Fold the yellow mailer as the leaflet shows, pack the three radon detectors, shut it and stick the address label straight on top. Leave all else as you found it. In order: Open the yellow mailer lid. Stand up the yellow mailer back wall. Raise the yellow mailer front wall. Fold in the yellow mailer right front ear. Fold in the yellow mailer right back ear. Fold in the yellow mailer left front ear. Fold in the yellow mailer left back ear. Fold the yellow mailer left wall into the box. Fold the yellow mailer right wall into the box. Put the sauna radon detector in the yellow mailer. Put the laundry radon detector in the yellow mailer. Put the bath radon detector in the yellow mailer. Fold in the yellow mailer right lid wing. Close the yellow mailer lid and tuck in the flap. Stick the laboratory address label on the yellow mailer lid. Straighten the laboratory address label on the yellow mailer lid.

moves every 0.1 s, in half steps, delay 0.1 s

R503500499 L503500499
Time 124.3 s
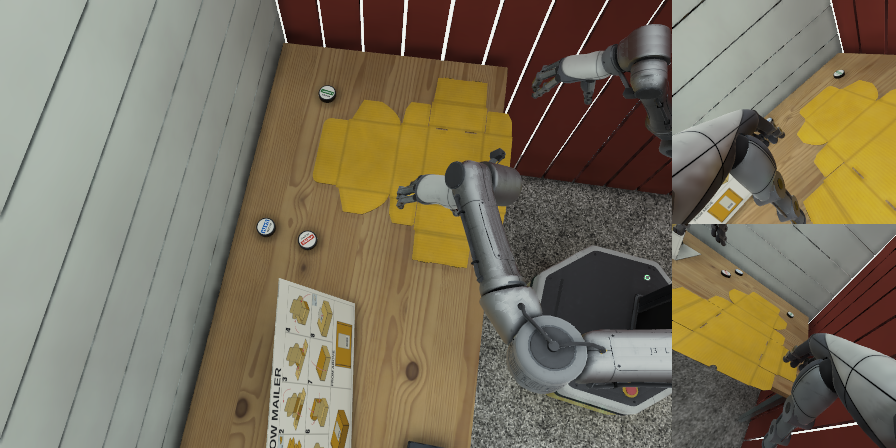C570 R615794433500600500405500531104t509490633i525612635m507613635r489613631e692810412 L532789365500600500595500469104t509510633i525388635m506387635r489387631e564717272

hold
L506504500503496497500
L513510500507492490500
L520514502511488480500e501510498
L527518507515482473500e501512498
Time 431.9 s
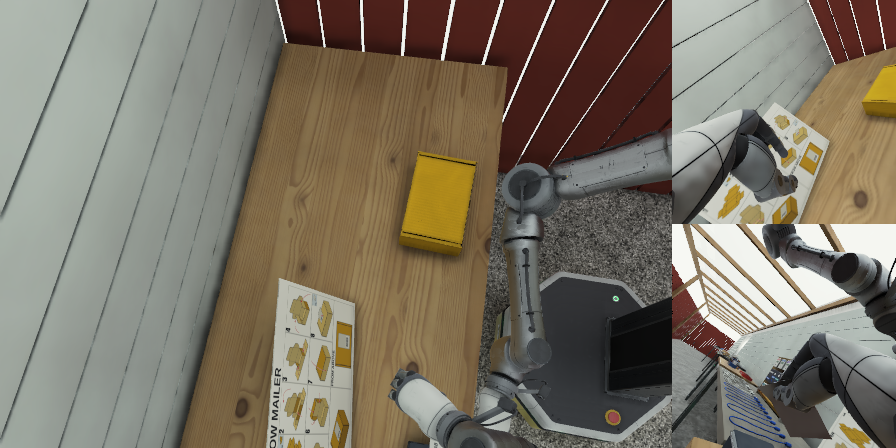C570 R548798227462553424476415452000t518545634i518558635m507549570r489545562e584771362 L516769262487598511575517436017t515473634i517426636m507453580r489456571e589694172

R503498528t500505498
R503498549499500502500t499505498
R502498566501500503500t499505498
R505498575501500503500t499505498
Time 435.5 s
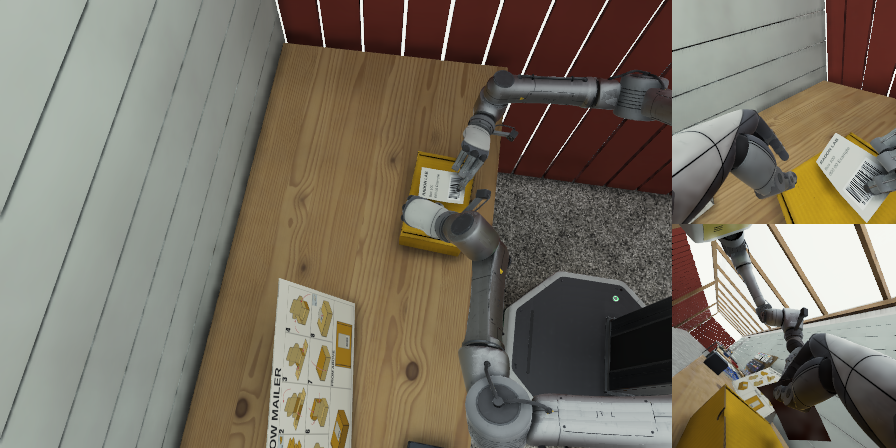C570 R552807382453550427491415448000t518545634i518558635m507549570r489545562e660791429 L529800364509594533592504461009t516468634i517432636m507453580r489457572e548736250

Rt499505499
Rt499505499
R499498496t499505499 L501500496
Rt499505498
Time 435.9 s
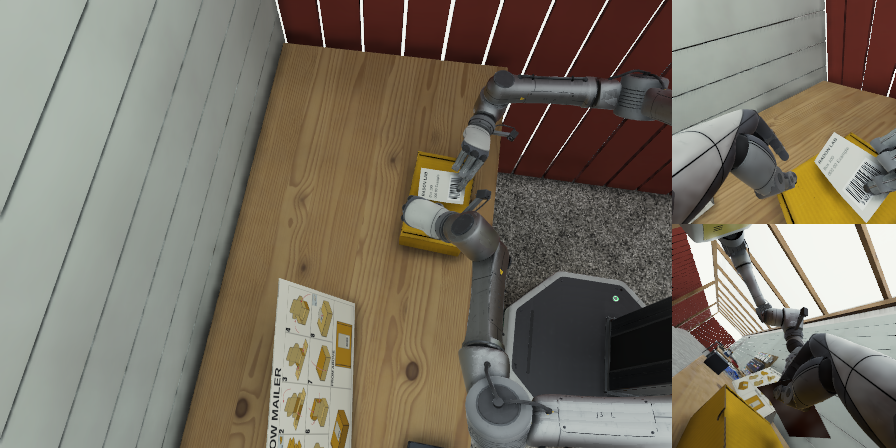C570 R552807382453550427491415448000t518545634i518558635m507549570r489545562e660791429 L529800364509594533592505461009t516468634i517432636m507453580r489457572e548736249

Rt499505498 L499500496
Rt499505498
Rt499505498
Rt499505498 L503498499i500501500
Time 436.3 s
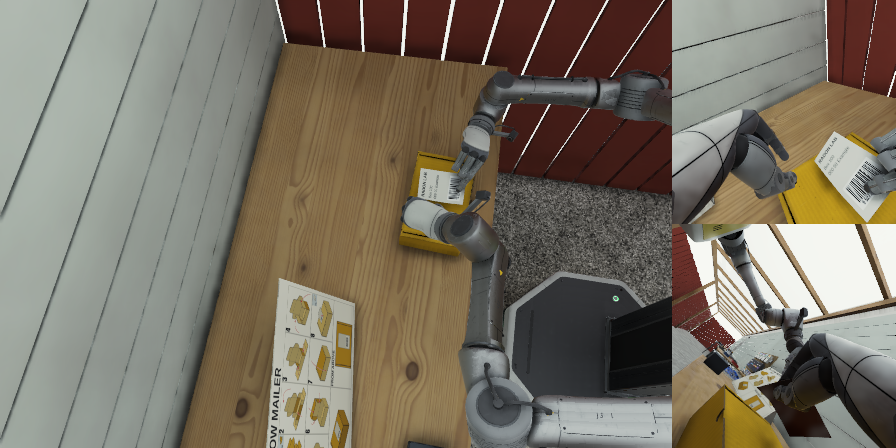C570 R552807382453550427491415448000t518545634i518558635m507549570r489545562e660791429 L528800363509594533592505461009t516468634i517432636m507453580r489457572e548736249

R501516498t499505498 L507508519t500498500i500502500
R501536498t499505499 L513522546i500503499m500500499r500500498
R499544502t499505499 L520534569t500501500i500501500m500500501r500500499e512530573
R502540507t499505498 L521538580500500500500t500498500i500503500m500500501e517528583
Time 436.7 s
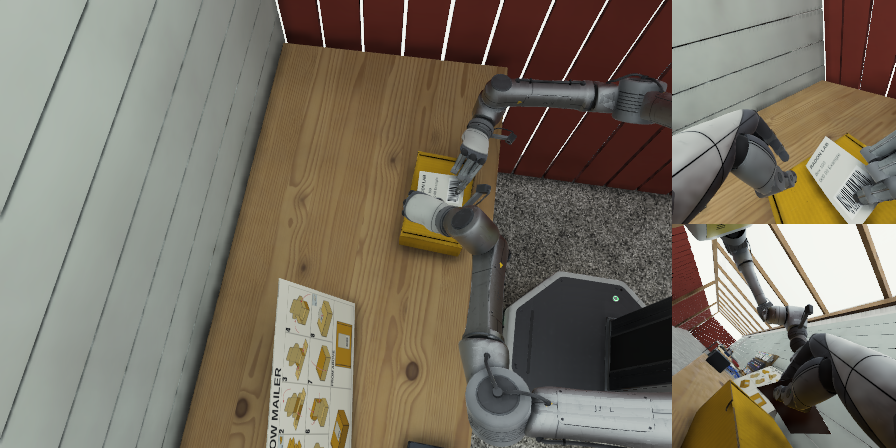C570 R552813382453550427491415448000t518545634i518558635m507549570r489545562e659794426 L530804372510594533592504461007t516467634i517434635m507453580r489457571e550739258

R503532509t499505498 L519536571t500499500i500499500r500500501e520528576
R505526510t499505498 L518534556t500497499i500502499m500500498r500500499e520530561
R504516508t499505498 L512536535t500499500i500501500m500500499r500500501e518532542
Rt499505498 L505542516i500499500e515532524
